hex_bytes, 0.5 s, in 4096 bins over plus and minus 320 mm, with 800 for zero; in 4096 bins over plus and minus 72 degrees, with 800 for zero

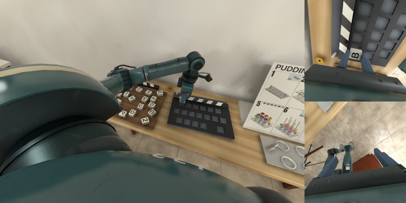R 409 261 -94, 0 100 1, 71 1 -71, 110. L 162 445 436, -3 100 1, -27 1 -96, 33. Base. Head 45 47. Camera 507, 0 74 68, 100 0 0

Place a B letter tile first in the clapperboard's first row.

80080080080080080000080D7FC823800800800BD5800800800800800
